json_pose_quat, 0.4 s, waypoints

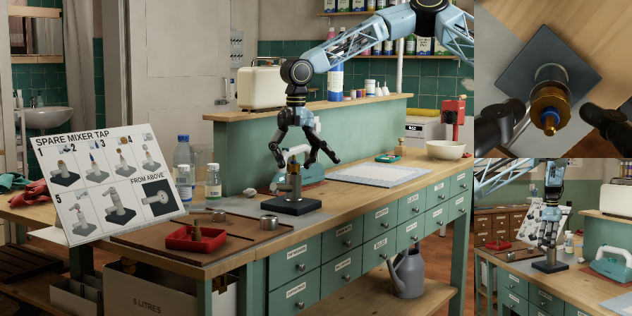R 731 247 147, 1 -1 -100, -74 -68 0, 54, tips 0 -40 175, 30 125 157, 0 38 178, -30 124 157. Camera -391 1740 482, 66 -73 -17, -74 -67 0
{"arm": {"position": [0.731, 0.247, 0.147], "rotation": [0.001, 0.916, -0.402, 0.004], "gripper": 0.054, "thumb": [0.000, -0.040, 0.175], "index": [0.030, 0.125, 0.157], "middle": [0.000, 0.038, 0.178], "ring": [-0.030, 0.124, 0.157]}}

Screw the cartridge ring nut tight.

{"arm": {"position": [0.731, 0.246, 0.147], "rotation": [0.001, 0.915, -0.404, 0.004], "gripper": 0.047, "thumb": [0.000, -0.036, 0.176], "middle": [0.000, 0.033, 0.178], "ring": [-0.030, 0.125, 0.157]}}
